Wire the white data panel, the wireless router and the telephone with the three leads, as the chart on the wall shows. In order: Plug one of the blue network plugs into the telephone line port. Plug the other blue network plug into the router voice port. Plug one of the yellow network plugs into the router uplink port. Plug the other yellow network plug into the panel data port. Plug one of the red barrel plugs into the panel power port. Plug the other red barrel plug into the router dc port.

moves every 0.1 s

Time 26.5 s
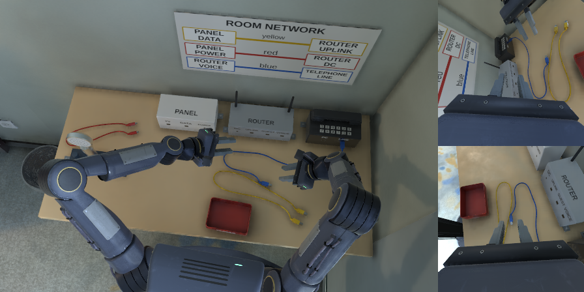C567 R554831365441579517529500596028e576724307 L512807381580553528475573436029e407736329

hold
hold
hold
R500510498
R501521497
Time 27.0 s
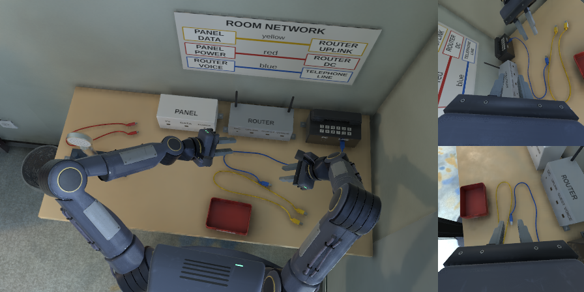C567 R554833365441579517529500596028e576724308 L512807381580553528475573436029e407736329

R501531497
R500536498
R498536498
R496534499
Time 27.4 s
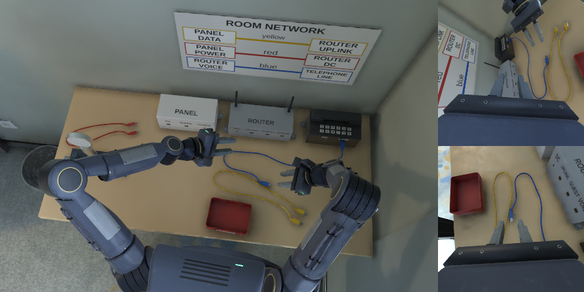C567 R554847364441579517529501596028e580732317 L512807381580553528475573436029e407736329

R494528500501500500500
R493520501
R495511500
R498503499
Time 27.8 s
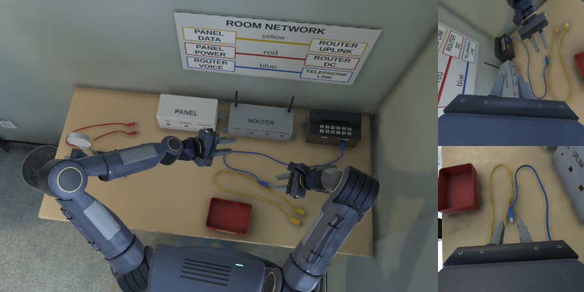C567 R551856365441579518528500596028e582738322 L512807381580553528475573436029e407736329

hold
hold
R495506501
R489514503
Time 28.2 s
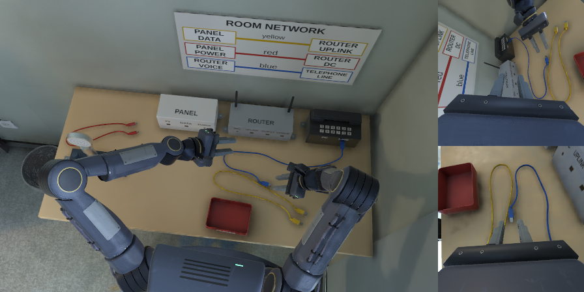C567 R551857365441579518529500596028e582739323 L512807381580553528475573436029e407736329

R486518503
R486517503
R488515503
R491511502
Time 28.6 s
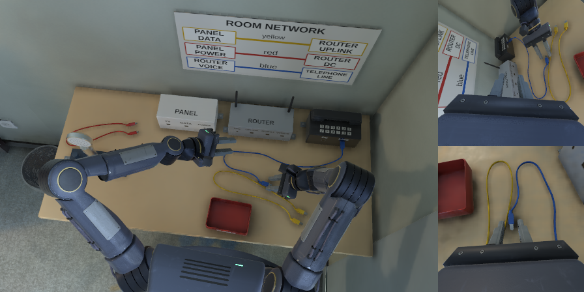C567 R545864366441579518528500596028e582745328 L512807381580553528475573436029e407736329

R495506501500500500500
hold
R500500499
R500500499500500500471
hold
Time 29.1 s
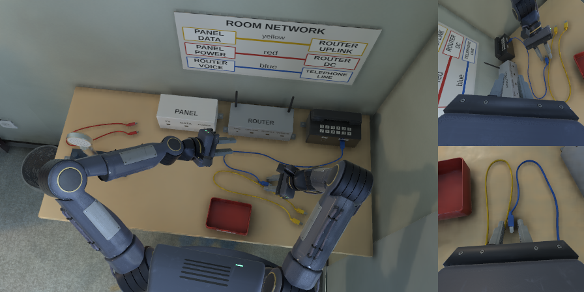C567 R544866367441579517528500596028e582746329 L512807381580553528475573436029e407736329

hold
hold
hold
hold
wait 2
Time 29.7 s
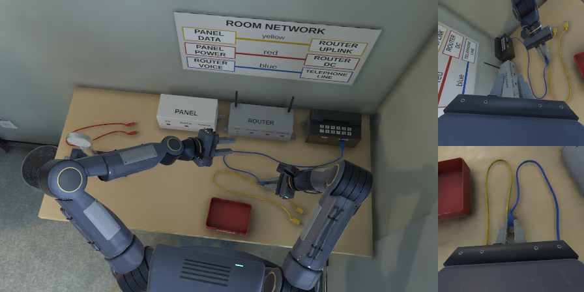C567 R544866367441579517528501596011e582746329 L512807381580553528475573436029e407736329

R500486499 L499500495496498499500
R499473499501499500500 L497500491492496499500
R496466497506495501500 L495500489488494498500
R493468495510491503500 L495500488485493498500
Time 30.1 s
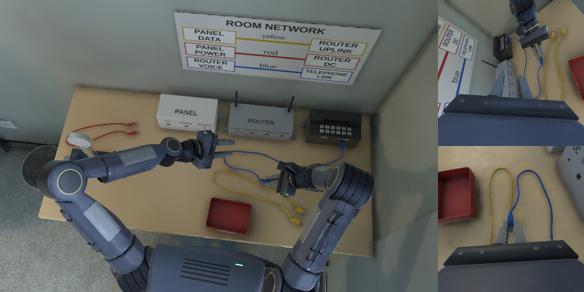C567 R543857366440578518526497597011e581739325 L511807378580554527479566428029e408734327

R492473495513488504500 L496500488484492498500
R492478495514487505500 L496500487484491498500
R491481495514488505500 L494501486483491498500
R490482495515488504500 L494501484483491498500
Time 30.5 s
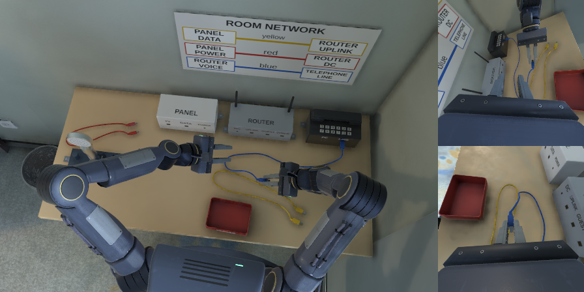C567 R540848365432570521510480597011e585736318 L509808373578558524491548413029e411728322

R489483494516489504500 L494500484483491499500
R489484493516489504500 L494500484483491499500
R490485493516489504500 L494501483484491499500
R489486493516489504500 L493502483484491499500
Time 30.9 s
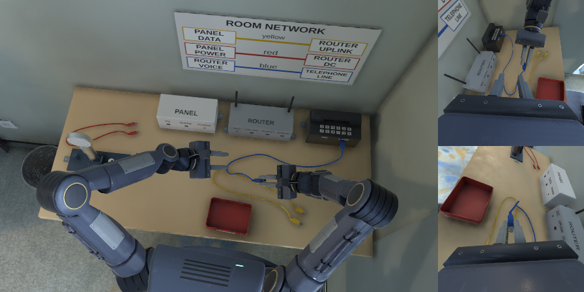C567 R536841362425561525496458591011e590736313 L507808367576561519504526403029e414723316

R489487493517490504500e509502494 L494502483484490499500
R489487492517491503500e509503494 L494501484484490500500
R489488492518491503500e511504494 L495502483484490500500
R489489493517492503500 L495503484484490500500
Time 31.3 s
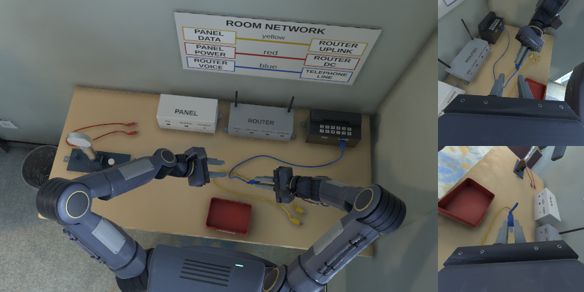C567 R531836360419551528487437577011e595737310 L504809360574565515518503402029e417720311

R489490493517492503500 L496503486484490500500
R490490493518492503500 L497503486484489500500
R491491494518493503500 L498504487485489501500
R491492494518494503500 L499504488485489501500
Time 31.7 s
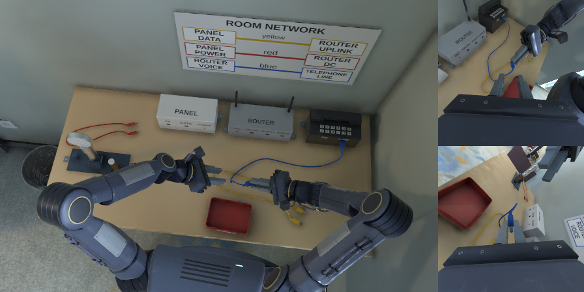C567 R527832357414541531482420557011e599740308 L503811355572568512533481408029e419718308

R492493494518494502500 L500505490486490501500
R493493495516495502500 L501505491487491500500
R494494496512497502500 L503507493490494500500
R494494496509498501500 L505508495494496501500
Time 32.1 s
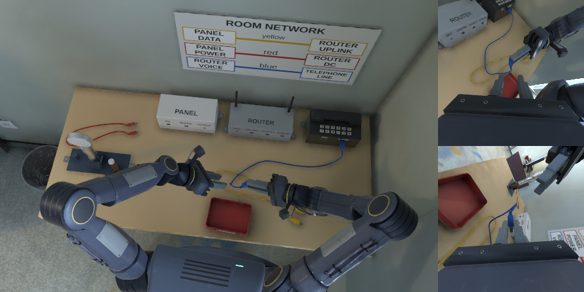C567 R524830356411531533482409536011e604744308 L504813352570571508544465418029e421717308

R496496497 L504506497497498501500
R498498498502499500500 L501502498499499500500
hold
L500499499
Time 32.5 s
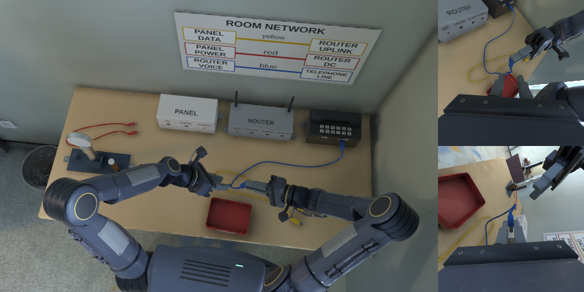C567 R523829355410529533481407532011e604744308 L505815351570571507546463420029e422718310

L501500499
L507506500
L513514501
L520521502
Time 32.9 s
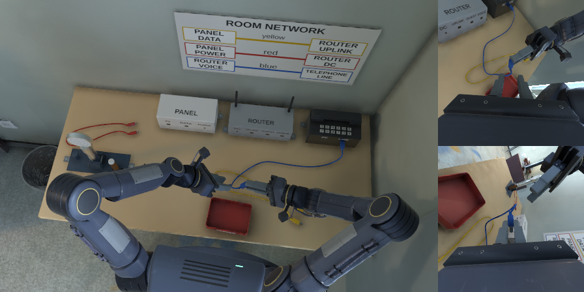C567 R523829355410529533481407532011e604744308 L508818351570571507546463420029e423719315

L523524502
L522524502501500500500
L519521501
L515515501
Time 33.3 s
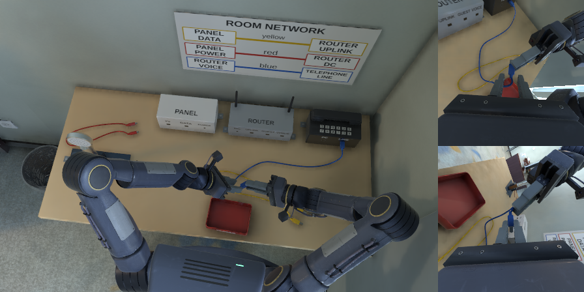C567 R523829355410529533481407532011e604744308 L517827353570571507546463419029e426728331

L512511501
L506506500
hold
hold
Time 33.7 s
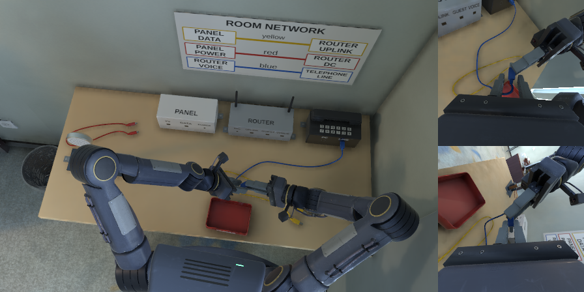C567 R523829355410529533481407532011e604744308 L520831353570571508546463419029e427732336

L500499499500501500471
L500499499
hold
hold
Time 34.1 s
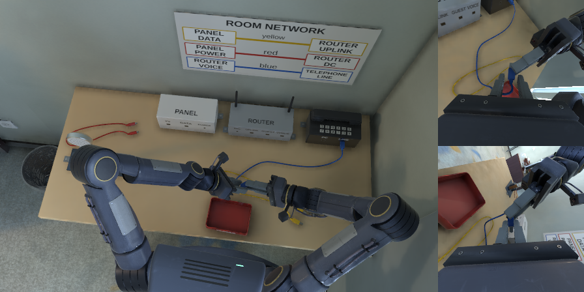C567 R523829355410529533482407532011e604744308 L520831353570571507546463419022e427731336

hold
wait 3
R499499499500500500517
hold
hold
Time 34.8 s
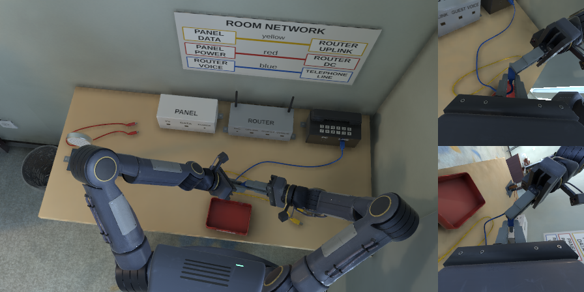C567 R523829355410529533481407532011e604744308 L520831353570571507546463419014e427731336

hold
hold
hold
R506498497
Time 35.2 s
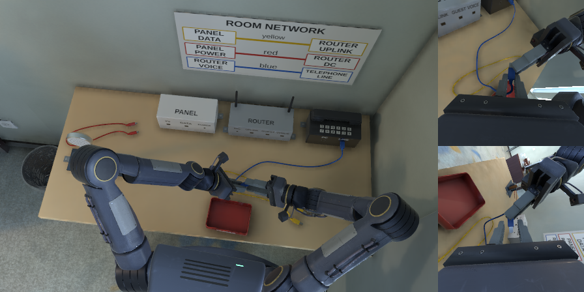C567 R523829355410529533482407532028e604744308 L520831353570571507546463419014e427731336

R516494493
R524490486
R528487477
R527485469 L501500502501497501500
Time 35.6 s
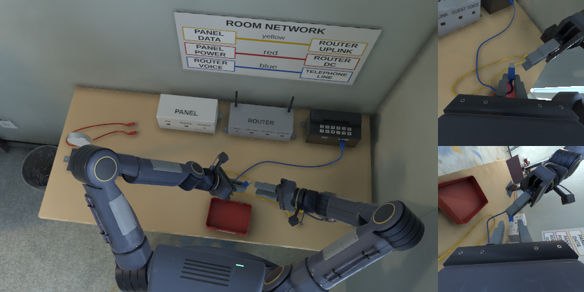C567 R532825350410529533481407532028e604739300 L520831353570571507546463419014e427731336

R523483462 L505501509501494503500
R519483460 L510503515501490505500
R516485461 L514506520502487507500
R512487467 L518508522503484508500
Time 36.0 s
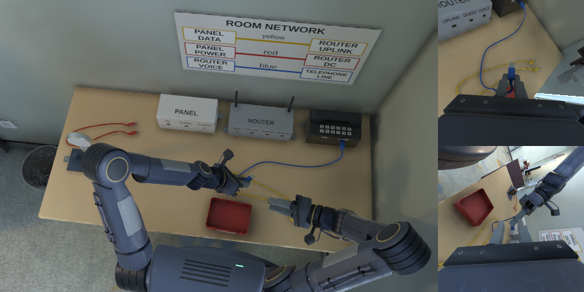C567 R541819334410529533482407532028e600729286 L524832359564575517558468425014e437729336

R508490475 L522510525503483508500
R505493483 L525512529503483508500e566495491
R502497492 L527514531504483508500e573499485
R500499497 L527514530504483507500e575503479
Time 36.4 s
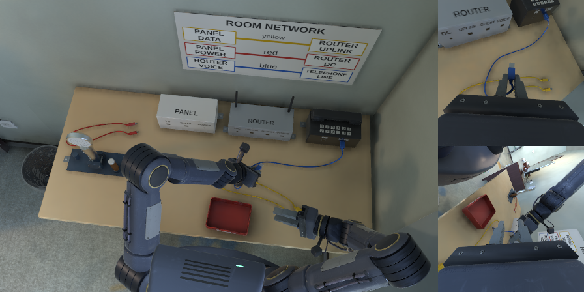C567 R543816327410529533482407532028e597726281 L534838371549581533577478440014e463727332

L524512526504485505500e569508476
L522511525505487504500e553514485
L523513527505486505500e538522501
L524516530505484505500e531530512
